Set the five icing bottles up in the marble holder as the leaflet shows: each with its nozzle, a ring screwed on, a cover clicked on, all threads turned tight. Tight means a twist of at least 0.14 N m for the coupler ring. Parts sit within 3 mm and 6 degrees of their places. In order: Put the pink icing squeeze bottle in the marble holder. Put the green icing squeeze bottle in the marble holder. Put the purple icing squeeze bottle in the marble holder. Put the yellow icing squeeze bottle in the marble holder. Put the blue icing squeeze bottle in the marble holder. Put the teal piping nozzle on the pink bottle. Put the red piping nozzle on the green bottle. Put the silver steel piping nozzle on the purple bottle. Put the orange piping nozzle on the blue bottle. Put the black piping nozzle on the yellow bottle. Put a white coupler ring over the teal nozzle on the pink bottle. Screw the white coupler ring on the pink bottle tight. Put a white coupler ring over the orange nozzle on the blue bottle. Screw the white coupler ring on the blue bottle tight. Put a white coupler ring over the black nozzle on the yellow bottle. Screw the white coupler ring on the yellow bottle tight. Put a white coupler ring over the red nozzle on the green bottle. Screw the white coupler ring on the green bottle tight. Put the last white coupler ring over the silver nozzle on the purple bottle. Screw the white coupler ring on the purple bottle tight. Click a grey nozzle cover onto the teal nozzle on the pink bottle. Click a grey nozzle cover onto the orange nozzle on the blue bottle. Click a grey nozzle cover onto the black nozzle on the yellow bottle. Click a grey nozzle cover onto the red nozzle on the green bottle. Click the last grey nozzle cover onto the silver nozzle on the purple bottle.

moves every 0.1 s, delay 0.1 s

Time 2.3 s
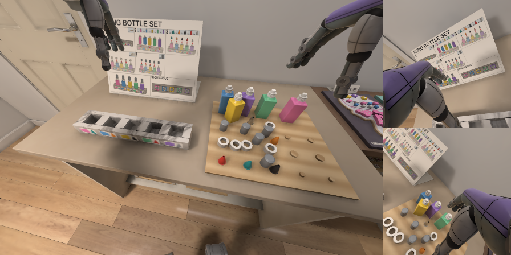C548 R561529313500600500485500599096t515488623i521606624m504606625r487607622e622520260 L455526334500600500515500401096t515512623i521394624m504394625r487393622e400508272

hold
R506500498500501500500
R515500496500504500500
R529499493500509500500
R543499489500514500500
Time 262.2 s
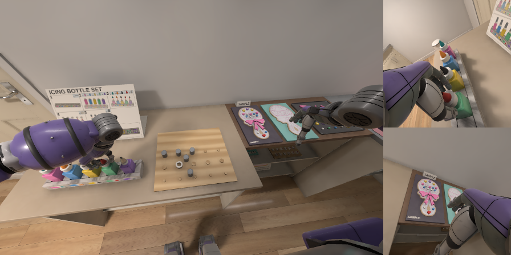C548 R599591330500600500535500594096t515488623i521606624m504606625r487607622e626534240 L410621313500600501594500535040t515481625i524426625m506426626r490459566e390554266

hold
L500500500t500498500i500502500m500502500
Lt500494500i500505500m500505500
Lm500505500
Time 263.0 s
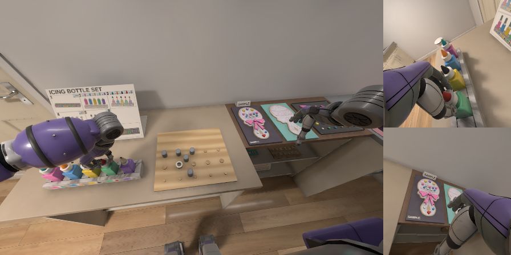C548 R599591330500600500535500594096t515488623i521606624m504606625r487607622e626534240 L410621313500600500593500537029t515477625i524432626m506432626r490459566e390554267

Lt501488498i499502499m500501499r500500499
Lt501483496i499503499m500503498r500500497
Lt501483496i499506499m500506498
L500500500500501500500t501485496i499508498m500508497r500500497
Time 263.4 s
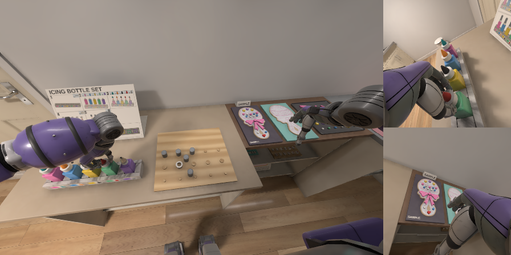C548 R599591330500600500535500594096t515488623i521606624m504606625r487607622e626534240 L410621313500600500593500536027t515475624i524432625m506432626r490459565e390554266

L500500500500509500500t501487497r500500497
L500500500500521500500
L499500500500536500500r500500497
L499500500500548500500
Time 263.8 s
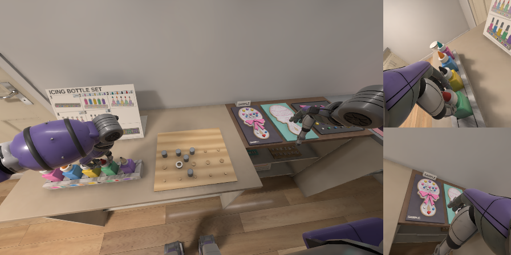C548 R599591330500600500535500594096t515488623i521606624m504606625r487607622e626534240 L410621313500600500597500524026t516474624i524433625m506433625r490459561e389554265

L500500500500554500500t500486497m500507498r500499497e478481468
L500500500500556500500
L500500500500557499500
L500500500500557499500r500499498
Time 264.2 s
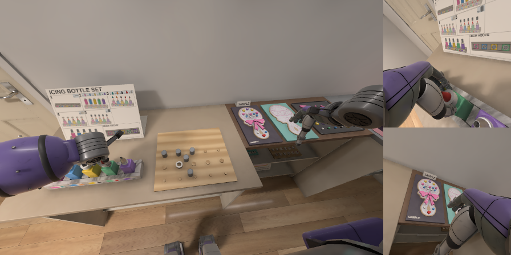C548 R599591330500600500535500594096t515488623i521606624m504606625r487607622e626534240 L410622314499600499588500452026t515475624i524433625m506433625r490459558e381547253

L500500499501556499500
L500500499501556499500
L500500499500550499500e494483475
L500501500500539499500
